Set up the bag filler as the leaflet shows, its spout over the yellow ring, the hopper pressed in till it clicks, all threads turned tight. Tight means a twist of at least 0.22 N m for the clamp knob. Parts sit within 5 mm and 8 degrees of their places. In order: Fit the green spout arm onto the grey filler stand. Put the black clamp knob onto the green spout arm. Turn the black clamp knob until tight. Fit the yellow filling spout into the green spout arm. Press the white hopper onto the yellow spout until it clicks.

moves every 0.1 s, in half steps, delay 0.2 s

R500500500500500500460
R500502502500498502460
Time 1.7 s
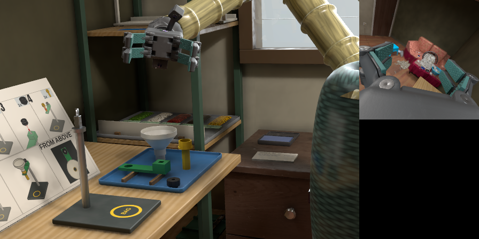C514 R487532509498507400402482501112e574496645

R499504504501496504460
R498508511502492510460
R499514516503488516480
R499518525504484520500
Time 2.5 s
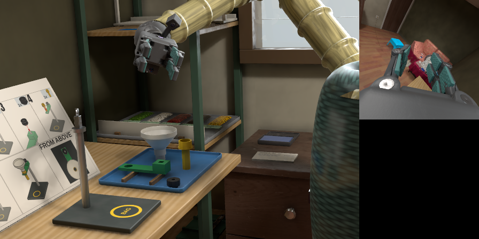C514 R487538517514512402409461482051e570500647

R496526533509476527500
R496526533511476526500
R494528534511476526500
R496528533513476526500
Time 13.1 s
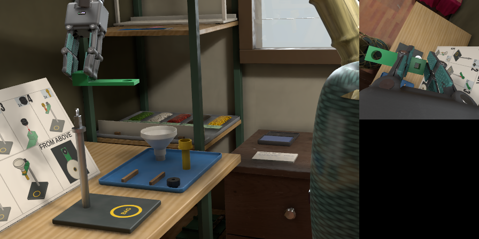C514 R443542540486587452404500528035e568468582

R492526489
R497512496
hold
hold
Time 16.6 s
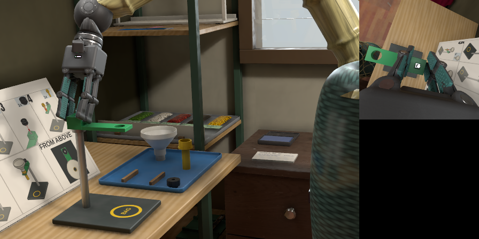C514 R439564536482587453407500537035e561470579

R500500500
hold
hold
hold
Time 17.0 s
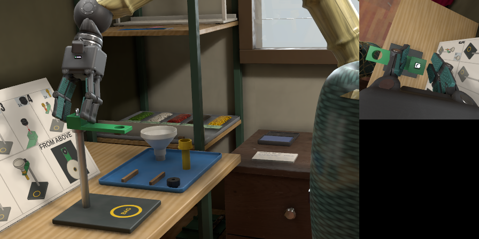C514 R439564536482587453407500537054e561470579

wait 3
R500490502
R503478507
R507462517
R513448524500500500496
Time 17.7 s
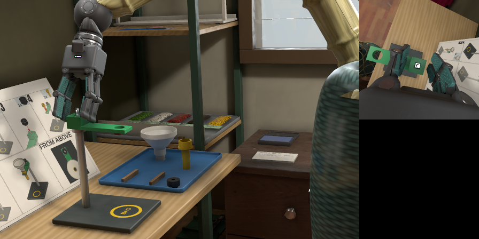C514 R439564536482587453407500537054e561470579

R520446531502490502500
R527456534505478503500
R528484527507470505500
R528512519507466507500
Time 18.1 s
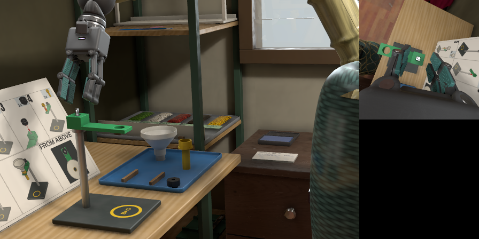C514 R443552542483587454405499532050e568468583

R527524513507466507500e501508538
R527524513509466506500e501508535
R527522513509466506500e499508529
R527524511507466507500e499508527
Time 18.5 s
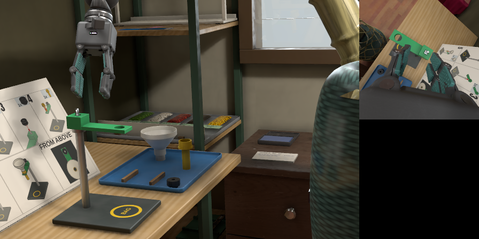C514 R449554547490589455401492507050e569469591

R525524514507464507500
R527524515507464507500
R527526513507466505500
R527524513509466506500
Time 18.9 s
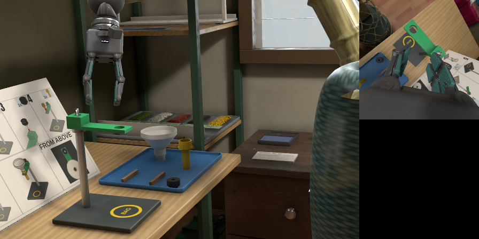C514 R455560550497591459403487480050e570470597

R527524513509466506500
R527524513507466507500
R525524515507466507500
R527526515509466506500
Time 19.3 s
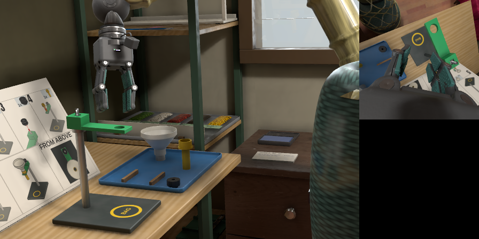C514 R461565553502594465412485454050e570472602

R527524513509466506500
R527524513507466507500
R525526515507466507500e505508526
R527528515509466506500e505506524
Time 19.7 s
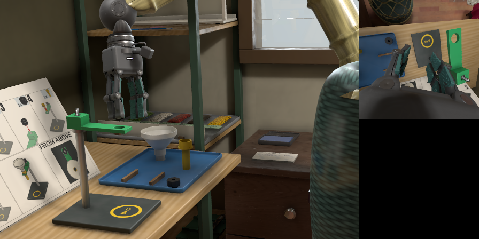C514 R467571556505596472429484432050e572473606

R527528513509466506500
R527526513509466506500
R527526515509466506500
R525526515507466507500
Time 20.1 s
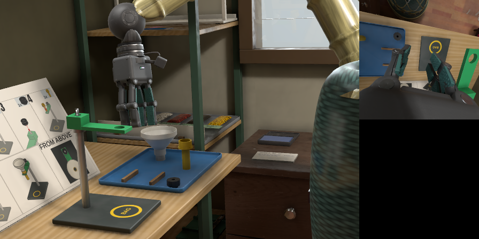C514 R472577560507598479450485415050e573474610

R525524515507466507500
R525524515509466506500
R527524513509466506500
R527522511507466507500
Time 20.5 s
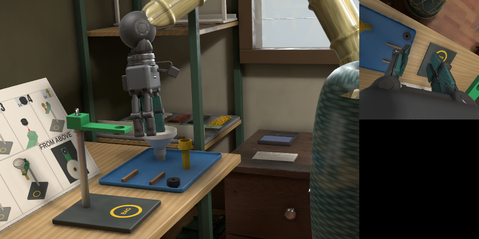C514 R478583563506599487475489404050e576474614

R525522514507466507500e512506522
R525526515509466506500e510508520
R527536513509466506500
R525546512507468505500
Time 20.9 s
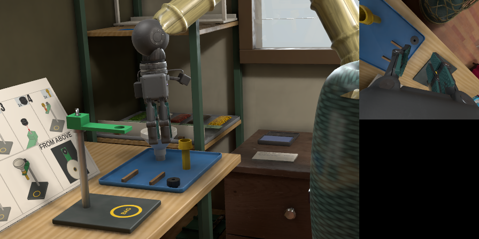C514 R484588566503600495502494400050e578475618

R516556509505478503500
R509560506503488504500
R505546503502494502500
R502526500
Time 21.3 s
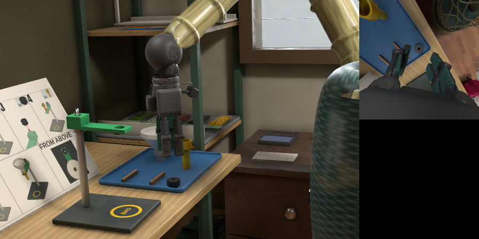C514 R488599569500600500522500402050e576477620

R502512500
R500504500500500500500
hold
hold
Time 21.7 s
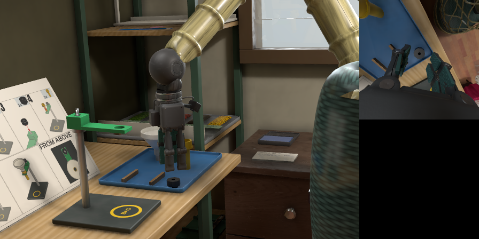C514 R489605569500600500524501403050e574477619

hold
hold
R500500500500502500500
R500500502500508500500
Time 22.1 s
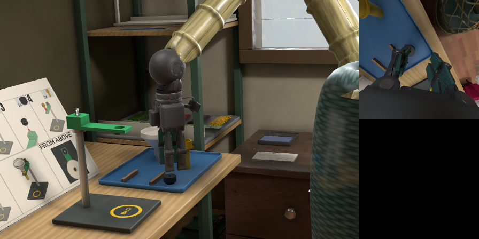C514 R489605569499600500524500403050e574477619

R499498504500514500500e502498498
R497498507500520500500
R496498511500526500500
R496498511500532500500
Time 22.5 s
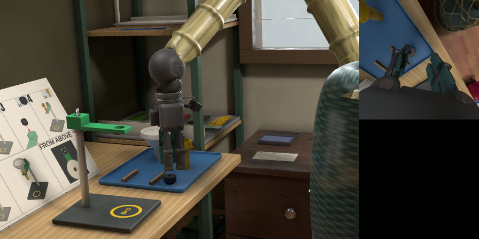C514 R489605570500600500514500401050e575477618

R496496511500534500500
R494498513500534500500
R494498513500534500500
R494496511500534500500e502490481
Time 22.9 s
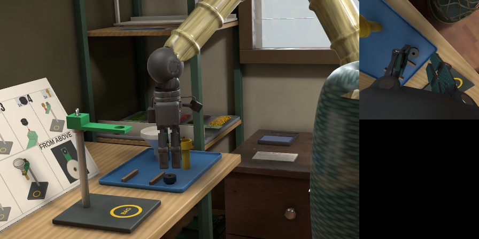C514 R488604573500600500492500400050e576474614

R496498511500530500500e501494485
R498500509500524500500
R499498506500516500500
R498498502500508500500
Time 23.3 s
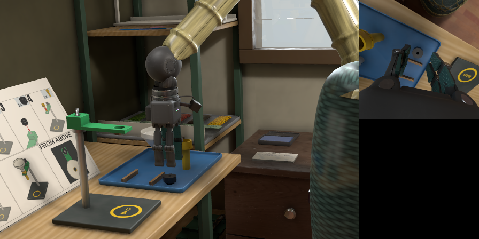C514 R487604576500600500466500406050e576472609

R498500500500504500500
R500500500
hold
hold
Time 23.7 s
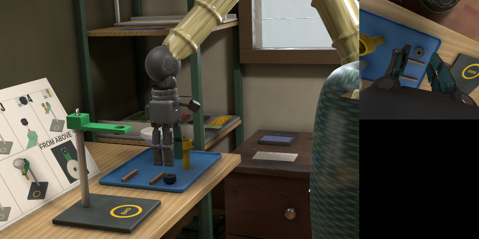C514 R486604576500600500462500407050e576472608

hold
hold
R500510500
R502522500
R500536500
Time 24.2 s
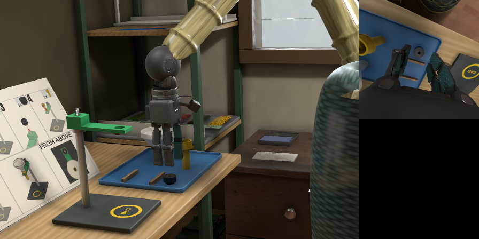C514 R486604576500600500462500407050e576472608

R500542500
R502536500
R502524500
R500512500
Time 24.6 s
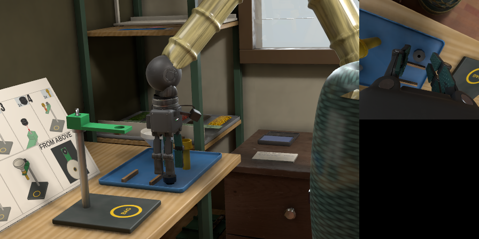C514 R487612576500600500462500407050e571473607

hold
hold
R500498500500500500460
R500498500500500500460
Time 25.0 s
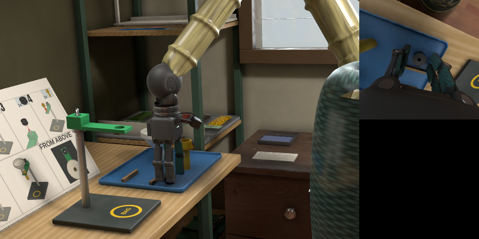C514 R487614576500600500462500407050e569474606

R500500500500500500460
R502500500500500500468
hold
R500500498
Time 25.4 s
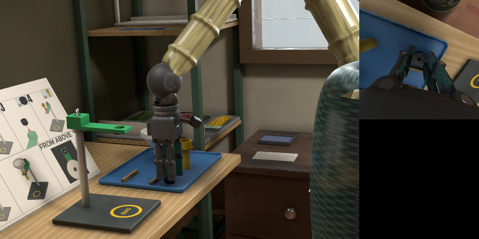C514 R487614576500600500462500407031e570474606

Re499502504
hold
hold
hold
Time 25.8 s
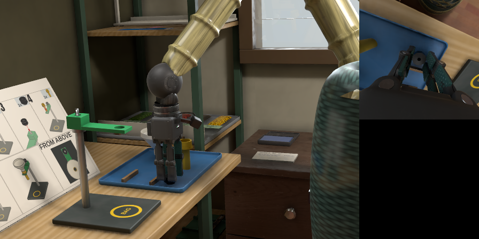C514 R487614576500600500462500407031e570474607

R500500500
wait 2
R500490500
R500478500
R500456498
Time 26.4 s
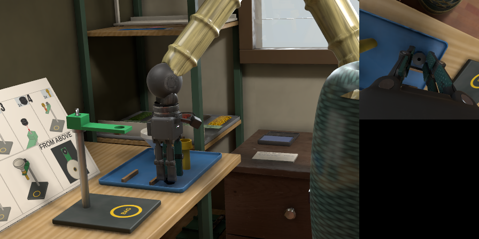C514 R487614576500600500462500407031e570474607

R500436498e540486507
R500416498500498500500e549486511
R495406497500494500500e551488511
R488408490500484500500e537494513
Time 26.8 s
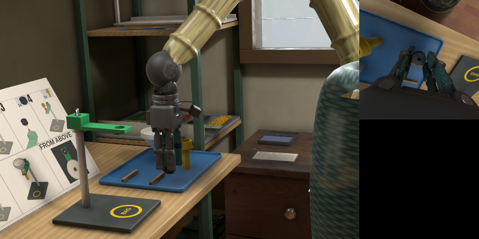C514 R487603576500600500463500407031e579471608

R479420484502474498500e518502517
R473442479502466498500e495508517
R473462477500464500500
R473470477498464500500
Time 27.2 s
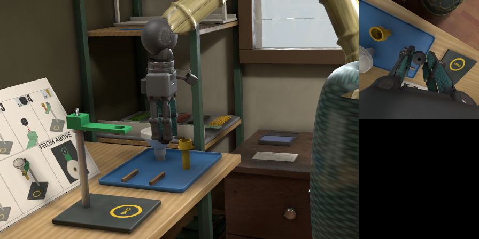C514 R484585574499600500474500404031e584470611

R472470479500462500500
R472472479500462500500
R473472477500464500500
R473472477500464500500
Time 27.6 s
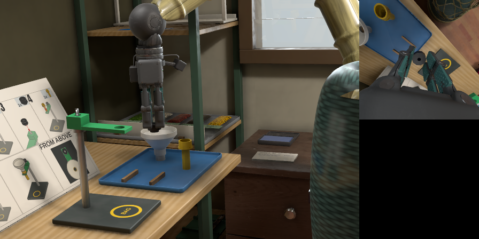C514 R477576569500600500505500400031e579473615

R473470477500464500500
R473470477500464500500
R473472479500464500500e472518514
R473472479500464500500
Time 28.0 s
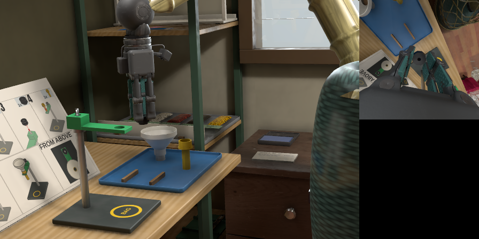C514 R472570564500600500533500405031e574476616

R472472479498464500500
R473470477498464500500
R473472477500464500500
R473472477500464500500
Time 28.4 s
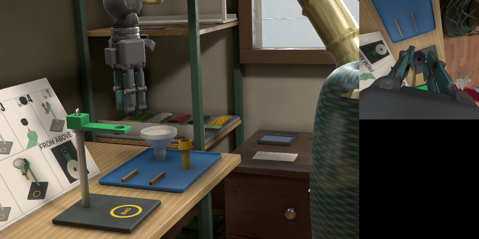C514 R465563559500600500558500418031e567480617

R473472477500464500500
R473470479500464502500
R473470477500464502500e469518498
R473470477500464500500
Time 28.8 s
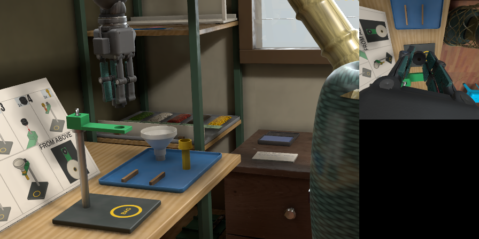C514 R460557554500600500578500437031e561482616

R472472479500464500500
R473472477500464500500
R475470476500462500500
R473470479500464500500
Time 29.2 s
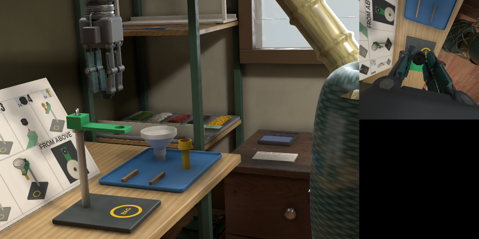C514 R453550549500600500592500462031e554486614

R471472477500464500500
R471482475500464500500
R468496473500468502500e461522487
R468520473500476502500
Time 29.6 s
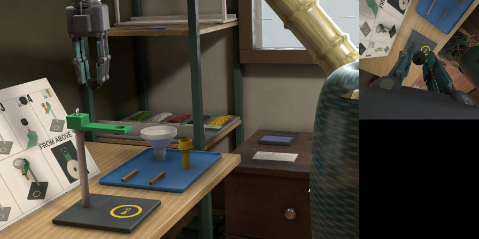C514 R447544544500600500599500489031e547489611

R471538477500486500500
R478536482500492500500
R488524490
R497510496
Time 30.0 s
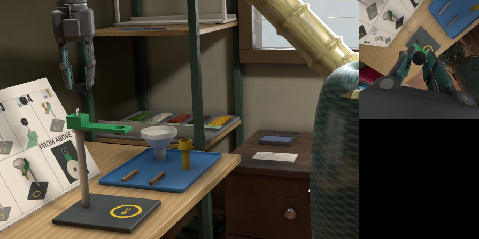C514 R441549539500600500600500505031e539494608

hold
R500500500
hold
R500500500
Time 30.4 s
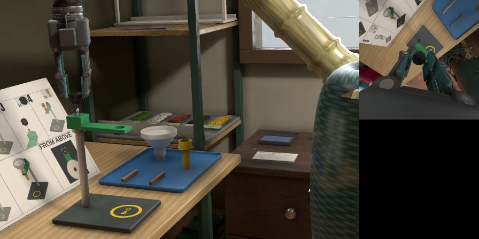C514 R440551538500600500600500506031e538494607

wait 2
R500500500
R498504502
R498508502
R500510500
R500510500
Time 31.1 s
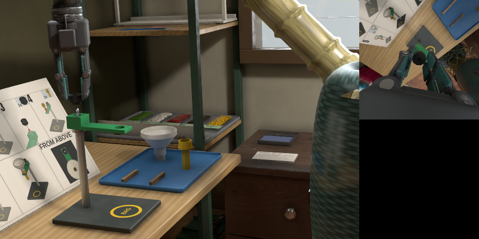C514 R440552538500600500600500506031e538494608

R500510500
R500512500
R500512500
R500510500
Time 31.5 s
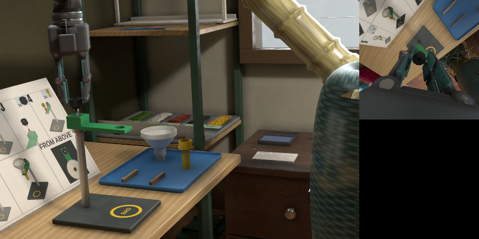C514 R440555538500600500600500506031e538495608

R500510500
R500510500
R500508500
hold
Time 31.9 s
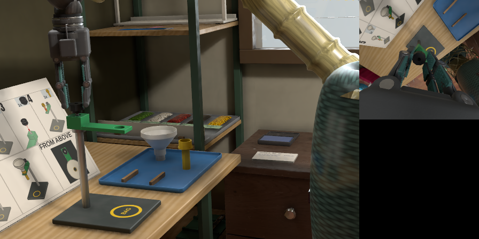C514 R440557538500600500600500506031e538495608

hold
R500506500500540500500e506490491
R500506500500582500500
R500506500500596500500
R500506500500598500500e523464459
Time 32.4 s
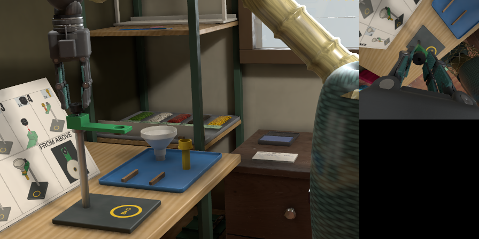C514 R440557538500600500600500494031e538494608

R500506500502598498500
R500506500502598498500
R500506500502598498500e521468449
R498506500502598498500
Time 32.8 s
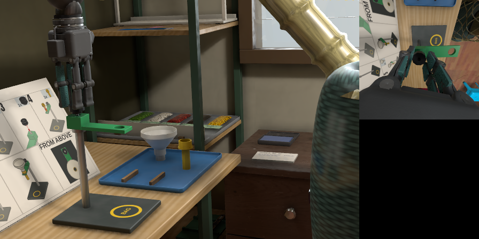C514 R440557538500600500563500423031e545484596

R498506502502598498500
R498506502502598500500e519474439
R498506502502598500500
R498506502502598500500
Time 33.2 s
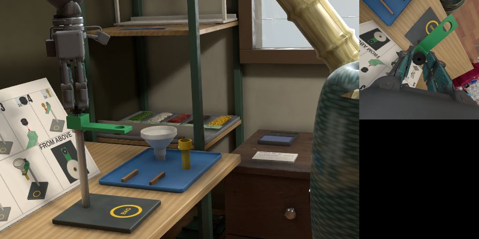C514 R440557538500600500504500400031e548479586

R498506502502598500500
R498506502502598500500e515484428
R498506502502598500500
R498506502502592500511
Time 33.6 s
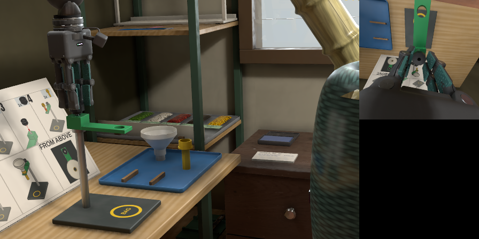C514 R440557538500600499428500430031e554473568

R498506502502560498500e505498460
R498506502502520500500e496504511
R499500504500470500500e490506555
R502498500500428500500
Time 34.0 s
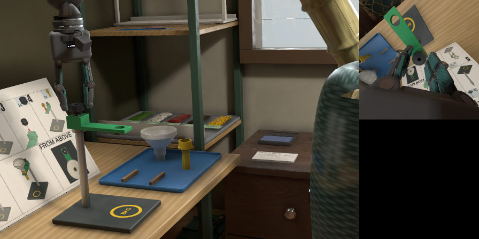C514 R440558538501600500403501477042e555473561

R500500498500408500500
R500502498500402500500e482520577
R500502500498400500500
R500500502498400500500
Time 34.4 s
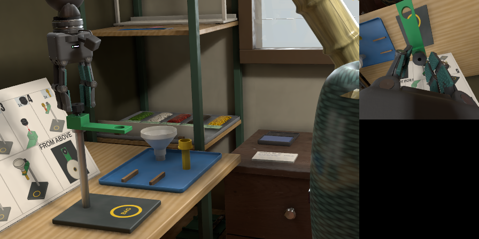C514 R440558538501600500429501429042e551476577

R502500498500404500500
R502500498500410500500
R500502500500410500500
R500502500500404500500
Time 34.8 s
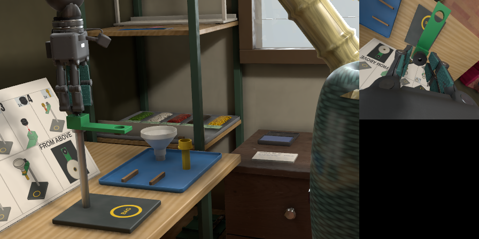C514 R440558538500600500488500401042e548480587

R500502498500402500500
R500502498500400500500
R500502500498400500500
R502500500498400498500e473544548
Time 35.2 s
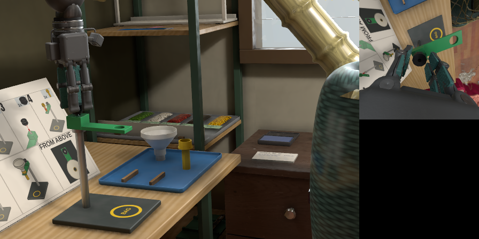C514 R439558538500600500564500423042e542488600

R502500500500400500500
R500502500500400500500e475542537
R500500498500400500500
R498502500500400500500e473544532
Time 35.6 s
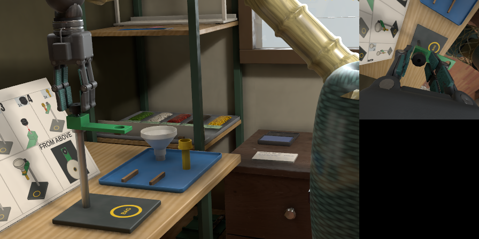C514 R440559538500600500600500490042e537497610

R500502500500400500500
R502502498500400500500
R502500498500400500500e476542525
R500500500500400500500
